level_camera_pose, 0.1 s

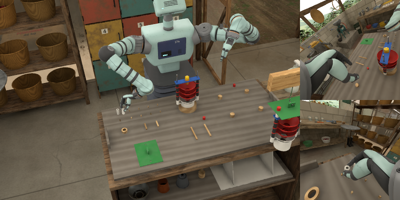R -253 1202 1463, -40 81 -44, -74 0 68, 4, tips 12 27 104, 13 51 105, 5 37 56. L 320 945 1540, -26 96 8, 32 1 95, 20, tips 12 -17 104, 13 -62 105, 6 -37 62. Base. Camera 1306, -5 62 79, 100 8 0
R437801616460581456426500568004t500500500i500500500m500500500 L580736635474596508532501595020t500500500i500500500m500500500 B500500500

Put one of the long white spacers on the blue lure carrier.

R446792618464581453420500561000t500504499i500496499m500500501 L581736635474596507531501595020
